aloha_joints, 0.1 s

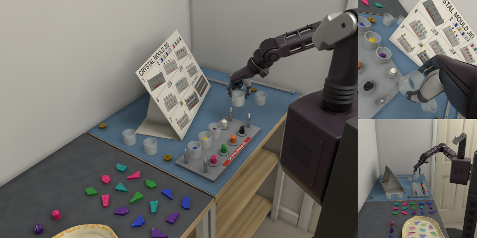R joints 120 39 -123 111 91 -36 27, 496 -52 131, 0 -1 -100, 69 72 -1, 28, tips 13 12 104, 13 67 105, 5 38 53, -8 35 47, -18 35 43. Torso joints 614. Base. Camera -375 555 759, 76 -32 -57, -42 -90 -6
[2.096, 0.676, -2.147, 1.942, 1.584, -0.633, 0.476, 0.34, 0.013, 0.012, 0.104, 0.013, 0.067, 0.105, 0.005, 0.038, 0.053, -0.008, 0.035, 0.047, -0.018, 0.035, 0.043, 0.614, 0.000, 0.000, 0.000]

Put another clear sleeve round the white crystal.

[2.072, 0.533, -2.115, 1.921, 1.493, -0.627, 0.666, 0.15, 0.013, 0.022, 0.103, 0.014, 0.057, 0.104, 0.005, 0.038, 0.052, -0.008, 0.035, 0.047, -0.018, 0.035, 0.043, 0.614, 0.000, 0.000, 0.000]
